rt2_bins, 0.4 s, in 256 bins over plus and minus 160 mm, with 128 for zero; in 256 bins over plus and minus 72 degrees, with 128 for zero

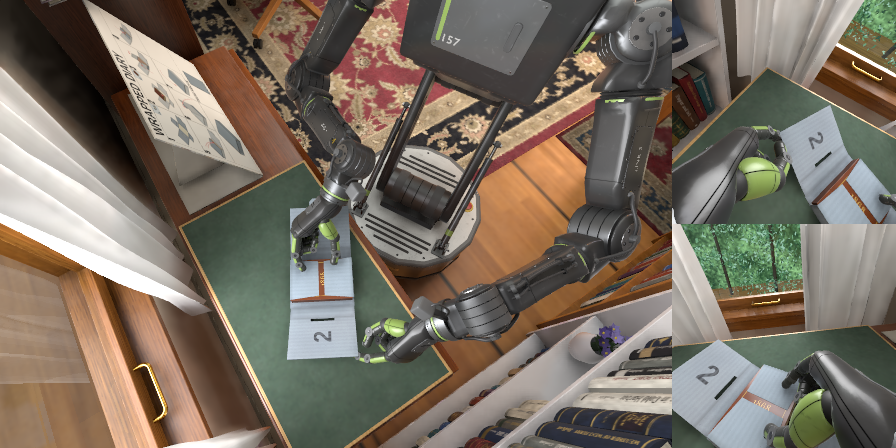R 522 -73 46, 50 43 -75, 66 -75 1, 31, tips 15 15 124, 15 79 126, 6 44 74, -10 40 66, -21 39 60. L 580 78 60, -15 -75 -65, -91 -15 38, 0, tips 33 -78 94, 29 -110 121, 6 -40 64, -10 -38 59, -22 -38 55. Base. Camera 705 87 798, -34 -21 -92, -49 87 -2

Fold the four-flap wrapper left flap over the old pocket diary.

0 128 128 128 128 128 128 169 128 128 128 127 128 127 128 128 128 128 128 128 128 128 128 105 120 148 135 106 111 255 128 128 128 128 129 129 128 128 128 128 128 128 128 128 128 128 128 128
